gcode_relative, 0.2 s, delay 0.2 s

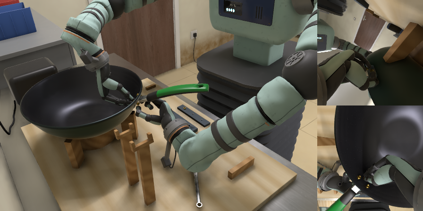R 498 -48 1005, -51 72 -46, 30 -36 -88, 0, tips 11 38 103, 18 44 105, 4 44 105. L 486 -34 996, 53 -78 34, 85 52 -12, 6, tips 15 -26 91, 15 -53 92, 5 -36 61. Base. Camera 831 484 1397, -52 -65 -56, -75 66 -7

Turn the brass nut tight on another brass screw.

T2 G91 G1 X0.0 Y0.0 Z0.0 A0.0 B0.0 C0.0 S2.8
T2 M100 (thumb) 0.1 -2.8 0.1
T2 M100 (index) 0.0 3.8 0.0
